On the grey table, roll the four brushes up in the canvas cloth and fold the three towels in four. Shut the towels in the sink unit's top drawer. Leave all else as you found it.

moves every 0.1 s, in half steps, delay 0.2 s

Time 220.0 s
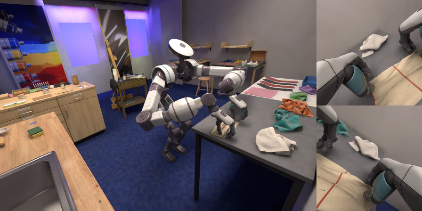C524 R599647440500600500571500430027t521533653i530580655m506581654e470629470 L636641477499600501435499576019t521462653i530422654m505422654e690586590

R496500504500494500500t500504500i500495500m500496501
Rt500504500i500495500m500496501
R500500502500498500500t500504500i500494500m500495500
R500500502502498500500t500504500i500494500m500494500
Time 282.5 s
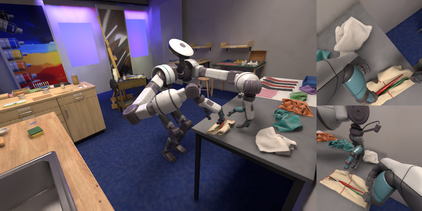C524 R584625450519595525576502435040t522528653i530588655m506588655e449617473 L623635459457575550449434555072t522488653i530396655m505396655e665587557

L493484520485500485500
L490482527479500482500e537480539
L488482533475500480500e539476541
L485484539476500478500
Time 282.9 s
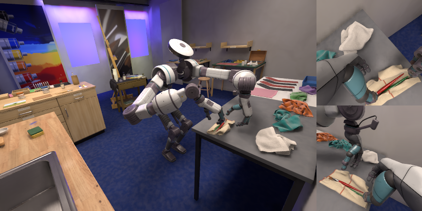C524 R584625450519595526576502435040t522528653i530588655m506588655e449617473 L622632462464583543444444560072t522488653i530396655m505396655e669585560

L483488543476500478500
L479494545476500478500
L479498545476500478500
L474500548476502478500
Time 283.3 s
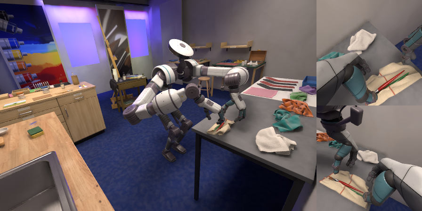C524 R584625450519595525576502435040t522528653i530588655m506588655e449617473 L619630470480595524436468570072t522488653i530396655m505396655e678581571

L474500552476502478500e520486530
L470502556476502478500e518486525
L468504558476502478500e511490517
L464510560476502478500e504498506
